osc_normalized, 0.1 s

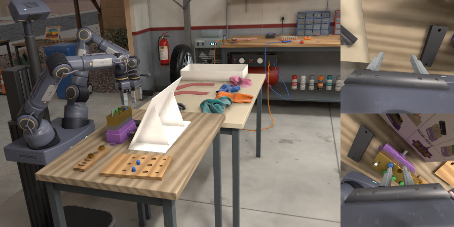R 443 63 185, 0 0 -100, 70 -71 0, 27. L 363 368 111, 0 0 -100, 0 -100 0, 74. Base. Camera 1300 -1497 723, -34 88 -33, 94 34 -6

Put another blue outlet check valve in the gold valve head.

[0.086, -0.130, -0.013, 0.000, 0.000, 0.000, 0.51, 0.000, 0.000, 0.000, 0.000, 0.000, 0.000, -0.34, 0.000, 0.000, 0.000]
